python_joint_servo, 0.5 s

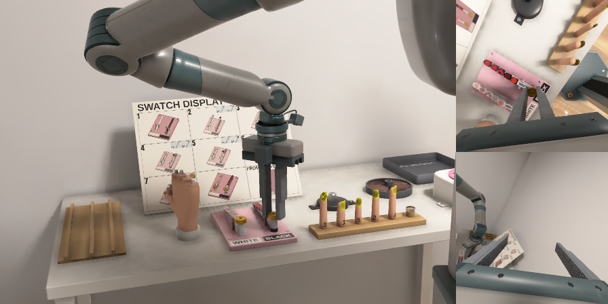R joints 37 26 -4 130 -94 70 -33, 546 -80 562, 35 94 -7, 87 -29 40, 128. L joints 51 65 -92 126 54 -70 -145, 382 340 57, 0 0 -100, -52 -85 0, 24. Torso joints 841. Camera -738 311 498, 96 11 -26, 10 -99 -4
right.servo_j([0.638, 0.447, -0.071, 2.270, -1.642, 1.224, -0.572])
right.gripper.move(0.128)
left.servo_j([0.899, 1.143, -1.606, 2.192, 0.938, -1.229, -2.527])
left.gripper.move(0.024)
torso.move(0.841)

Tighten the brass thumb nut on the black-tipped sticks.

left.servo_j([0.901, 1.144, -1.607, 2.194, 0.941, -1.230, -2.537])
left.gripper.move(0.036)
